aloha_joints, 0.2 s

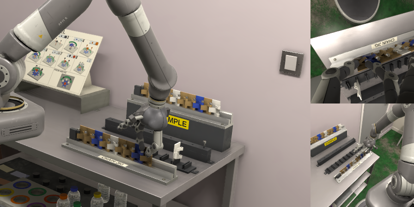R joints 39 37 18 113 -8 41 -122, 522 -139 99, 3 23 -97, 8 97 23, 16, tips 0 -21 176, 30 124 157, 0 18 176, -30 124 157. Torso joints 865. Base. Camera -623 -1370 775, 66 69 -29, 74 -67 8
[0.684, 0.651, 0.320, 1.964, -0.139, 0.722, -2.128, 0.10, 0.000, -0.021, 0.176, 0.030, 0.124, 0.157, 0.000, 0.018, 0.176, -0.030, 0.124, 0.157, 0.865, 0.000, 0.000, 0.000]

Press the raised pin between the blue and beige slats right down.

[0.662, 0.641, 0.306, 1.969, -0.154, 0.729, -2.106, 0.16, 0.000, -0.021, 0.175, 0.030, 0.124, 0.158, 0.000, 0.027, 0.182, -0.030, 0.124, 0.158, 0.864, 0.000, 0.000, 0.000]
